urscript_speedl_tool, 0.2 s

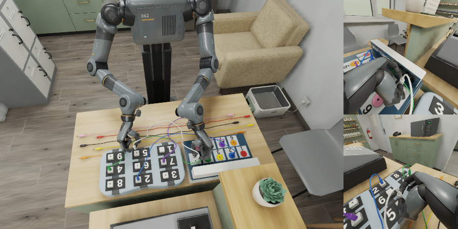R -154 827 341, 49 75 -44, -76 12 -64, 0, tips 16 34 107, 25 57 110, 6 45 63, -14 43 56. L 146 832 302, -33 75 -57, -92 -13 37, 0, tips 16 -34 107, 25 -56 110, 6 -45 63, -14 -43 56. Base. Camera 945, 2 84 54, 100 -3 0

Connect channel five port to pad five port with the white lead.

speedl(in_tool([-0.016, 0.003, 0.019, 0.00, 0.00, 0.00]), a=5) # right
rq_move(255) # right
set_thumb([0.000, 0.000, 0.000]) # right
set_index([0.000, 0.000, 0.000]) # right
set_middle([0.000, 0.000, 0.000]) # right
set_ring([0.000, 0.000, 0.000]) # right
speedl(in_tool([-0.016, -0.002, 0.021, 0.00, 0.00, 0.00]), a=5) # left
rq_move(255) # left
set_thumb([0.000, 0.000, 0.000]) # left
set_index([0.000, 0.000, 0.000]) # left
set_middle([0.000, 0.000, 0.000]) # left
set_ring([0.000, 0.000, 0.000]) # left
set_base([0.000, 0.000, 0.00])
